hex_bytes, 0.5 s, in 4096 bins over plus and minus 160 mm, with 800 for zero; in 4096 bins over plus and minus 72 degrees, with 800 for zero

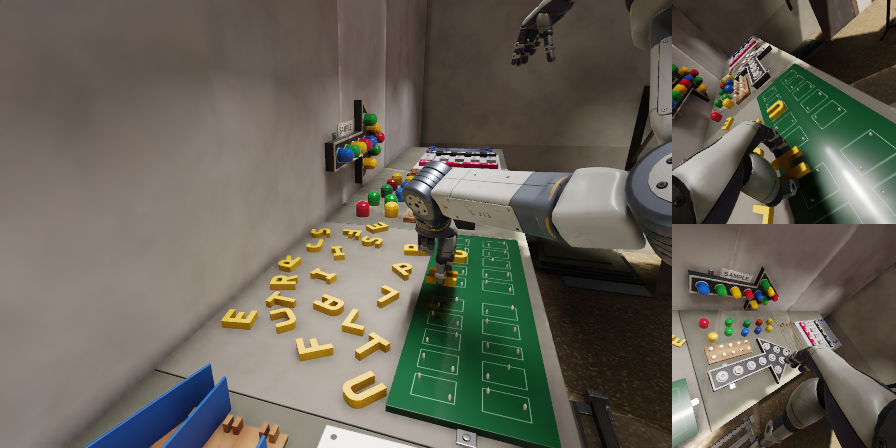R 487 -48 1015, 0 100 0, -25 0 97, 96, tips 15 -12 123, 21 106 124, 4 106 125, -13 107 122, -28 104 102. L 199 354 666, 0 100 0, -39 0 -92, 34, tips 15 -23 124, 24 -72 125, 7 -72 125, -10 -43 56, -22 -42 51. Base. Camera 413, -1 34 94, 100 3 0

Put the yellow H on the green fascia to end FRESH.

80080080080080080000080080080080080080080080080080080080080080080088991589A8008007CBCCE800800800800800800800800800800800800800800800800800800
